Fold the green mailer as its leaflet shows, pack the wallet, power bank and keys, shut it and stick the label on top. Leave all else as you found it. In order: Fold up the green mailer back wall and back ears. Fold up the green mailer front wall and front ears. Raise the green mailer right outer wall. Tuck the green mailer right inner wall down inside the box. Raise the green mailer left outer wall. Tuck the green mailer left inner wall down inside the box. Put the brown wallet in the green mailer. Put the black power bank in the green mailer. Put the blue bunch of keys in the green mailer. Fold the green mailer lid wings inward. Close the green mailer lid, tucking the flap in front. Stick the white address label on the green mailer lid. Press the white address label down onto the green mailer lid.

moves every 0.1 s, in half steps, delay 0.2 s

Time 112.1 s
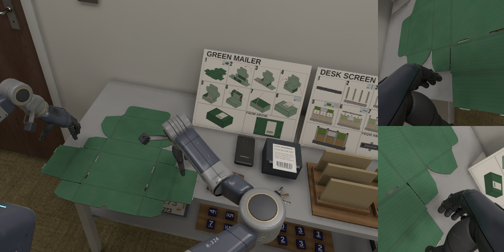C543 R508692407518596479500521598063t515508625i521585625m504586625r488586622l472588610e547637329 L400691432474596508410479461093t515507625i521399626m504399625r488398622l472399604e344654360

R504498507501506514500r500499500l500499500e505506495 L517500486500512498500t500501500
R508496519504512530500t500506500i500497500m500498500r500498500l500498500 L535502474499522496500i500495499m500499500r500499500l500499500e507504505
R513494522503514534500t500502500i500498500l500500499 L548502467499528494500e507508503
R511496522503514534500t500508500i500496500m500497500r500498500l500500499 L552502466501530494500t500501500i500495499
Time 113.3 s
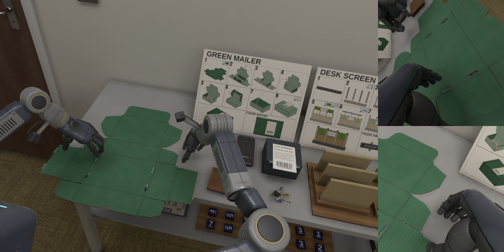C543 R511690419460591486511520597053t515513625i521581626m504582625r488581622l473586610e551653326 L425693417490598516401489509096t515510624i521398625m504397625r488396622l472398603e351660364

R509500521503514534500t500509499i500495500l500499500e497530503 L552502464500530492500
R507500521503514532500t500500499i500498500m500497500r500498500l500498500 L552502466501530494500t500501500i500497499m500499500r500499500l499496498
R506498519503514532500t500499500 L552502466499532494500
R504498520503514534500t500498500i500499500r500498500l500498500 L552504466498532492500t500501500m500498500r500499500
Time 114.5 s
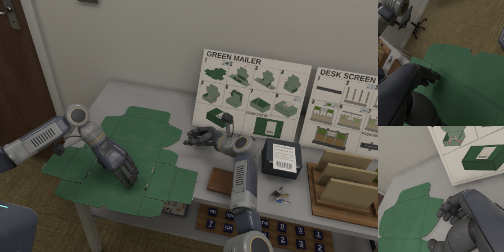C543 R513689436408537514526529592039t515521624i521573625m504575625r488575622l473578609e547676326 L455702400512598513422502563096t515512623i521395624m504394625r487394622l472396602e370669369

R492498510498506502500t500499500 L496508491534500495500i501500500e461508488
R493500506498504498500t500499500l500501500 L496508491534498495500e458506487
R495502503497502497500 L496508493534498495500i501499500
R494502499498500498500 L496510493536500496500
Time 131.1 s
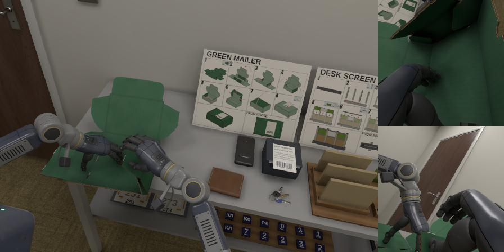C543 R465672396430556544458418539038t515522624i521575625m504575625r488576622l472578609e546697305 L440702412500599510405503469096t515513622i521395624m504394626r487394622l472396602e350665362

R491520504492496502500t501497501
Rt501496501
Rt501494501
hold
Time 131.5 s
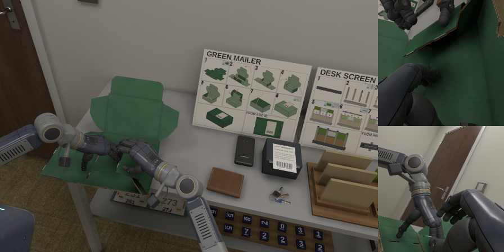C543 R461678397428559536457421543037t515523623i521575625m504575625r488576622l472578609e545697307 L440702412500599510405503469096t515512622i521395624m504394626r487394622l472396602e350665362

Rt501493501
Rt501492501
R508492498502500500500t500497501r500497500l500498500
R540468495504502501500t500504500i500497500m500499500e514488487
R572450492505506503500t500512498i500493499m500497500l500498500e521484475 Lm501499500
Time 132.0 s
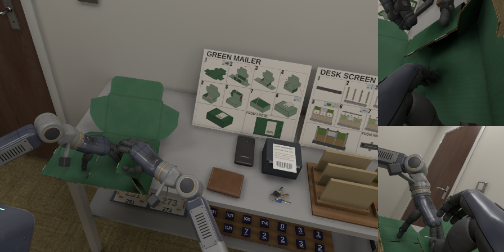C543 R461678397428559536457421543038t515522624i521575625m504575625r488576622l472578609e545697307 L440702412499599510405503469096t515512623i521395624m504393626r487394622l472396602e350665362

R588458491499508506500t501520495i500488498m500494499e519490465 L502518498
R592476492495508507500t501517495m500494499e512496463
R593494494491508506500t501504499i500497500m500498500e508500461
R590506493489510506500t499486503i500508501m500504500r500502500l500502500e506500462
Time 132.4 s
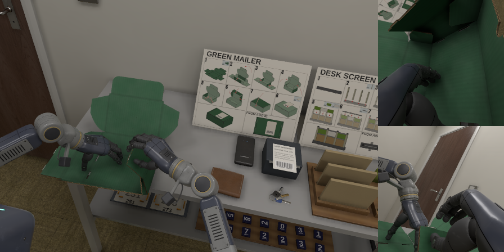C543 R474670396428557539460419543023t516532622i521568624m504572625r488573622l472576609e549695302 L440702412499599510405502469096t515512623i521395624m504393625r487394622l472396602e350665362

R587512493485510507500t498478505i500511502m500506501e507498466
R581514497485508507500e509494474 L503508497500500500500
R574512500485508505500t500488502i500507501m500505501r500503500l500503500 L508484498503496497500
R566508502484506503500t500494500r500503500l500503500 L515458495509490494500m501500500
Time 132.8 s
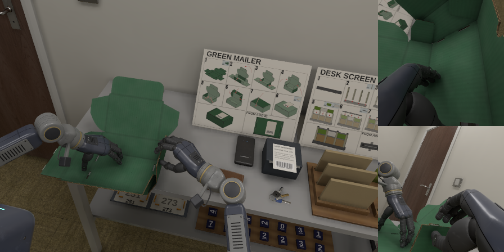C543 R494670394428557540467421553029t515528623i521570625m504573625r488575622l472577609e550695293 L440702412499599510405502469096t515512623i521395624m504393625r487394622l472396602e350665362

R554506505482504502500t500495500i500505500m500504500r500504500l500504500 L520444489514486489500t501500500m500501500e489474498
R541512508482502502500t500496500m500503500r500503500l500503500 L523446483515482484500t500503500m499501500
R530520514480500502500t500496500i500504500m500504500r500504500l500504500 L524456476515480482500t500504500
R521524522476498503500t500496500i500504500m500504500r500504500l500504500 L527464472514480481500
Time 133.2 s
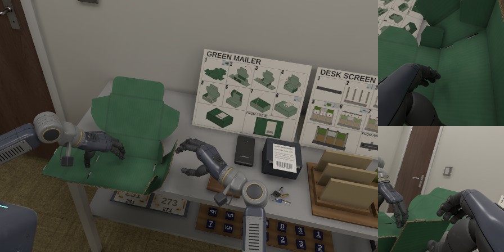C543 R510673395428559535473429565048t515516624i521578626m504578625r488578622l472581609e553690291 L444694411504598517408510461096t515509623i521395624m505393625r487394622l472396602e348661362

R514526526476498503500t500496500i500504500m500504500r500504500 L530468469516480478500
R508528527476498503500t500495500i500504500m500504500r500505500l500504500e509472533 L533468464515480476500
R504530530476498503500m500503500e508470537 L532470460515482476500
R501530533476498503500t500496500i500504500m500504500r500504500l501501500 L532470460515482474500
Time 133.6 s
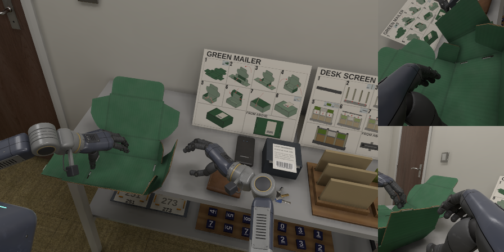C543 R514679400425562524474440576057t515511625i521583626m504583625r488583622l472585609e555685297 L451685405515594530418529450096t515512623i521395624m504393625r487394622l472396602e347662361

R496530536476498501500 L532472460514482472500
R492530539475498499500t500496500i500504500m500504500r500503500l501502500 L532474458514482472500
R490530539477498499500l500502500 L532478458514482472500
R488528539479498498500t500496500i500504500m500504500r500504500l500503499 L532482458512484473500
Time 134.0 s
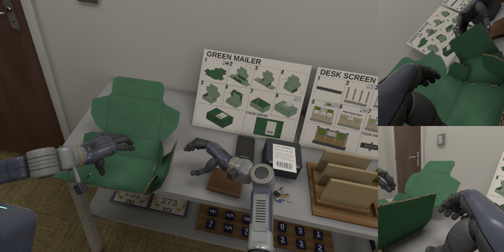C543 R515685406424564512473453584065t515507625i521587626m504587625r488587622l473587609e556681304 L458680398526587541431547445096t515512623i521395624m504393625r487394622l472396602e350668362

R484524538479496498500l499504499 L530486459513484475500e549548501
R479520537481494498500t500497500i500503500m500503500r500504500l499505498 L528492459513484475500e553546499
R475518536484494500500m500502500 L528498461511484475500
R473520535482494500500t500497500i500502500m500503500r500503500l500503499 L524504462511484477500
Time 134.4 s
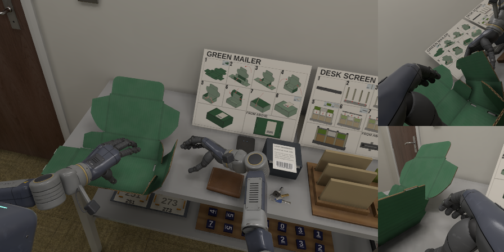C543 R512692416424565497470470591073t515503625i521591626m504591625r488591622l472592608e551675320 L467675389538575555452566443096t515512623i521395624m504393625r487394622l472396602e363683362

R468518532481494498500m500502500 L519508467514484481500
R461516529483494498500t500498500i500502500m500502500r500502500 L514514472515482484500
R456512524482494500500 L509518477517480486500
R450510517480492502500t501498500i500502500m500502500r500502500l500501499e454480553 L507522484520480487500
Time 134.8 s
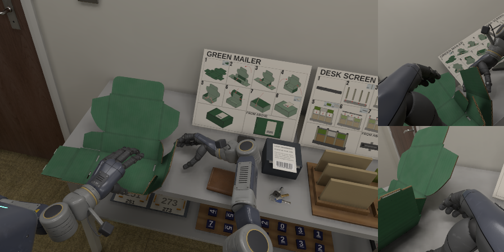C543 R507696422425564486466481592078t515500625i521593626m504594625r488594622l472596607e546672330 L472676382542564564469577444096t515512623i521395624m504393625r487394622l472396602e372690361

R441510511480490502500e451484549 L502522491522478489500
R442508506482492502500e458490540 L499518496523480491500
R463504500490496500500 L499510496514490497500
hold
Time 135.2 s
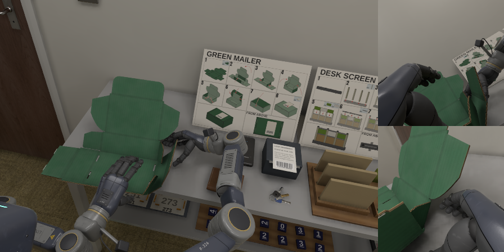C543 R496699426425560472461494592082t515498625i521595626m504595625r488596622l473595607e536668341 L473680380536550579485586452096t515512623i521395624m504393625r487394622l472396602e381697357

L498498500
Rl496503499 L498498500500500500500
Rr499500500
Rr498500500
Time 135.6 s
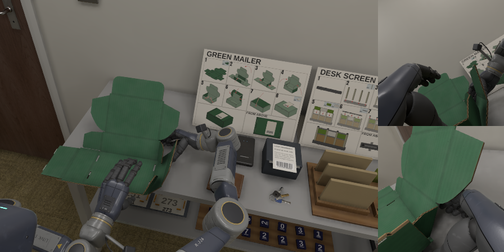C543 R492698426426559468459497591083t515498625i521595626m504596625r488597622l474596607e534668343 L473681379533545583488589457096t515512623i521395624m504393625r487394622l472396602e382698357

R497506495498498500500l495503499 L498498500502500500500
R497506486500494502500l495503499 L504496507504498501500
R495504477502490502500r499499500l495503499 L510494516507496505500e510484510
R494500471503488503500 L513492522507496505500
R491496469501486504500 L511492522507496505500
R489492468501486504500l498497501 L511492520510496506500
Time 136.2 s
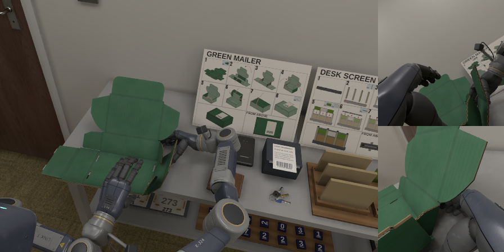C543 R491698423427559466455495589083t515498625i521595626m504596625r487597622l471601605e535669341 L475680382530542585487591460096t515512623i521395624m504393625r487394622l472396602e384696358

R489490470503490503500r501500500 L510492516511494506500
R491488475496500501500i500499500l501498501 L508494510510494506500
R490488482489510496500l502499500 L507494505508494508500
R490488484486518493500l503499501 L506496501506490511500t500498501
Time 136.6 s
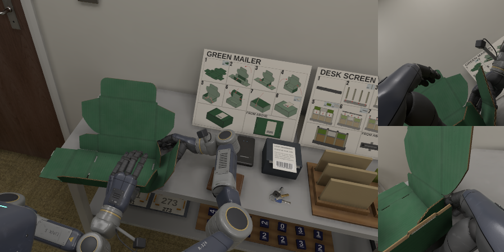C543 R490697418428558462448492585084t515498625i521598625m504596625r487596622l469598606e537670340 L477679386526538589485592465096t515513623i521395624m504393625r487394622l472396602e386694359

R489486486486520493500i501497500 L508498498506490511500
R489488486486522493500i501496500 L508498500506492511500t501497501
R487490488487524495500e530484467 L507500505504496509500t501496501
R489490488487526495500i500496501 L505500505502498508500
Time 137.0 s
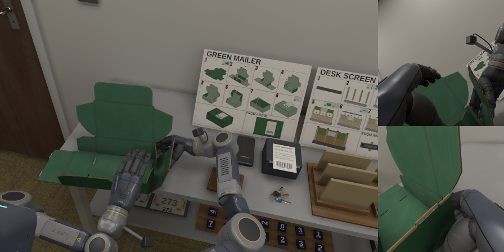C543 R488695415426557464458503591085t515498625i521598625m504596625r488596621l472597606e544670333 L479678387518536592479592468096t514514622i521395624m504393625r487394622l472396602e391693360

R489490486489526496500i500496501 L503500503502498508500t502496502
R489492486491524498500 L503500503500496508500
R489494488494520499500i500495501 L503500503497496507500
L501500504499498504500
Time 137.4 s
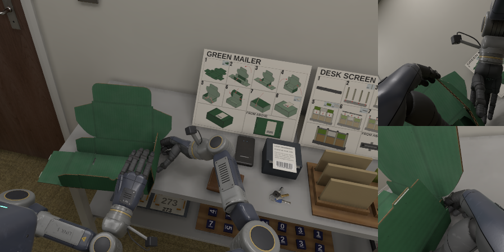C543 R486693413422557473476513596084t514498625i521598625m504596625r488596621l472597606e550666326 L480678388513535593474591469096t514513622i521395624m504393625r487394622l472396602e393692360

R495498497500504500500 Lt502496501
Ri500496501
Rt502500499
L500498498
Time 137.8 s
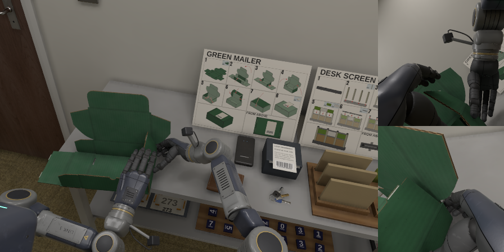C543 R485693412420556479486516598084t514498625i521596625m504597625r488596621l472597606e552665322 L480678389509537592471590467096t515513623i521395624m504393625r487394622l472396602e394691360

hold
R497498497m501499500
Rm500499500 Lt502497501
Rt501500501
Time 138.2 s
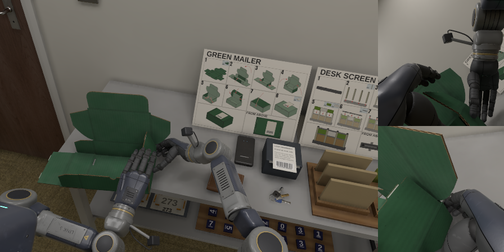C543 R485693412420556479486516598084t515498624i521596626m504596625r488596621l472597606e553665322 L480678388509537592471590467096t515511623i521395624m504393625r487394622l472396602e394691360

Rm500499500
Lt502497501
Ri500497500
hold
Lt502496501
hold
Rt502499500 Lt502495501
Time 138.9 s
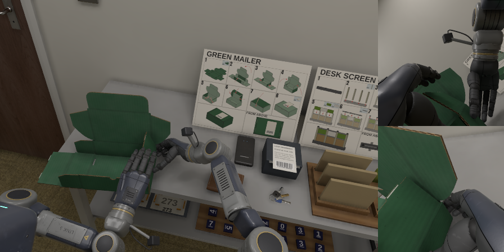C543 R485693412420556479486516598083t515498624i521595625m504596625r488596621l472597606e553665322 L480678388509537592471590467096t515512623i521395624m504393625r487394622l472396602e395691360

hold
Rm500499500 Lt502495501
Lt502496501
Rt501500500 Lt501498500
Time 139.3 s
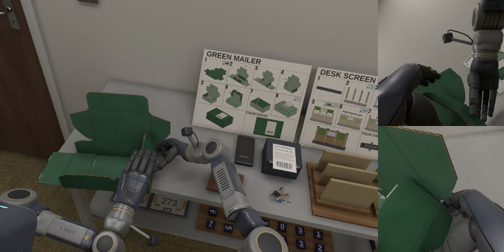C543 R485693412420556479486516598083t516498624i521595625m504596625r488596621l472597606e553665322 L480678388509537592471590467096t516511623i521395624m504393625r487394622l472396602e395691360

Ri500498500 Lt501498500
hold
Rt500499500
Rt499500500i500498501 Lt501498501
hold
Rm500498500
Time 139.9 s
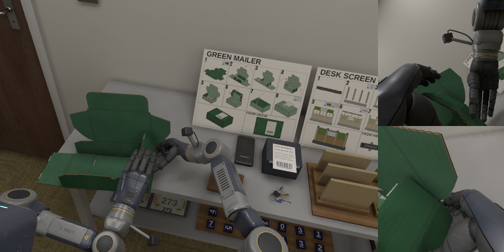C543 R485693412420556479486516598084t516497624i521596625m504596625r488596621l472597606e553665322 L480678388509537592471590467096t515510623i521395624m504393625r487394622l472396602e395691360

hold
hold
L498500500500500500500t501497500
Ri500497500 L500502508491494504500e513492503
Rt501501500 L501504514481488508500
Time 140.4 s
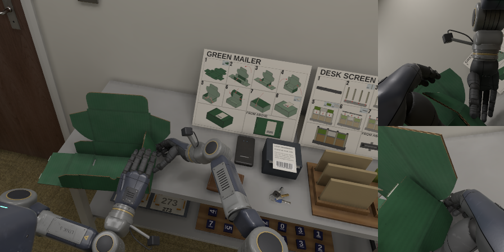C543 R485693412420556479486516598084t515497624i521596626m504596625r488596621l472597606e553665322 L480678388509537592470590467096t515510623i521395624m504393625r487394622l472396602e395691360

L497502515475484499500
L491502514475482489500t501498501
Rt501500500 L486502513476480483500
L486502513477478480500
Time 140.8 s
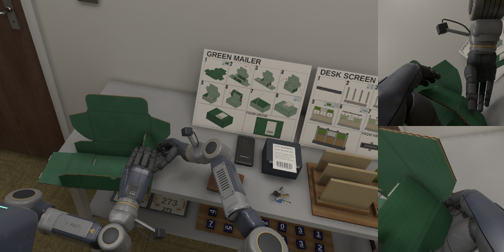C543 R485693412420556479486516598083t515498624i521595625m504596625r488596621l472597606e553665322 L480679391501551586474583451096t516509623i521395624m504393625r487394622l472396602e399690360

L486502511479478478500
L484504510481480478500
Ri500498501m501498501 L483504508483480477500m500501500
L483504508482480475500t501498500
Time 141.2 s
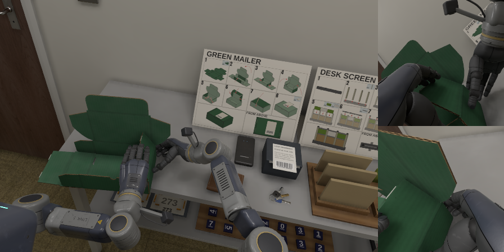C543 R485693412420556479486516598083t515498624i521595625m504596625r488596621l472597606e553665322 L477681393497567574497574433096t515510623i521395624m504393625r487394622l472396602e406692357

L486506509480482474500
Rm500497500 L486508509478484474500
L488510511474488477500t502499500e505500497
L490512512473494479500m499500500
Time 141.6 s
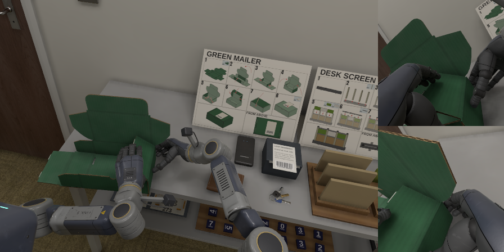C543 R485693412420556479486516598084t515498624i521596626m504597626r488596621l472597606e553665322 L474683395501578563520561424096t515509623i521395624m505394625r487394622l472396602e410694355

Ri501498500 L492512512471496482500
L492516512469498482500
Rm500497499 L496520511468504484500m499501500
Ri500498500 L500524508468510486500
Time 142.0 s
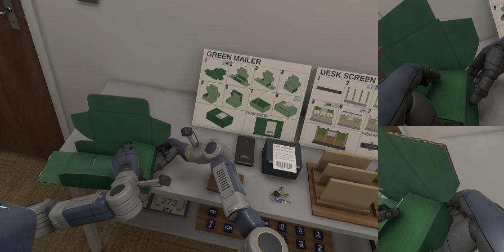C543 R485693412420556479486516598084t515498624i521596626m504596626r488596621l472597606e553665322 L473686397511589544530540413096t515509623i521395624m504393625r487394622l472396602e410694354

L504526507468514486500
L506526507471516488500
L506524501477516491500m502500500
L507524494484516491500m502500501
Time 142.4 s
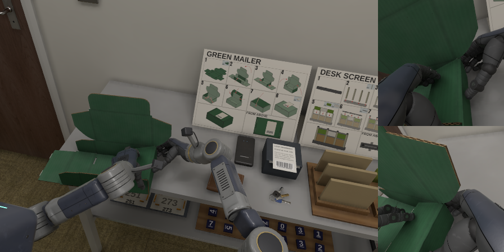C543 R485693412420556479486516598083t515498624i521596625m504596625r488596621l472597606e553665322 L474692398523595521525515404096t516509623i521394624m503394625r487394622l472396602e408696353

Rt499500500 L507522492486514493500t500501501
R498498498500502500500m501498501 L505520493489514494500t499503501
R502500502500510500500m501499501 L504516489490518490500t499503500
R507500505500520500500 L501512487490522484500i501503501
